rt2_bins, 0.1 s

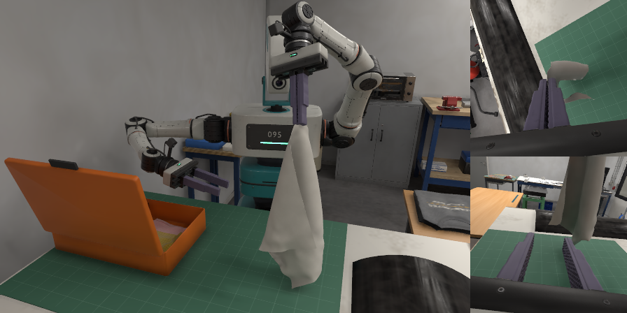R 405 -144 188, 26 95 -18, 96 -26 0, 48. L 536 78 435, 49 6 -87, -40 -87 -29, 2. Base. Camera 1319 63 629, -92 -16 -34, -17 99 -1

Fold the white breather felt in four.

0 128 130 127 132 127 130 159 121 129 139 131 129 128 246 128 128 128
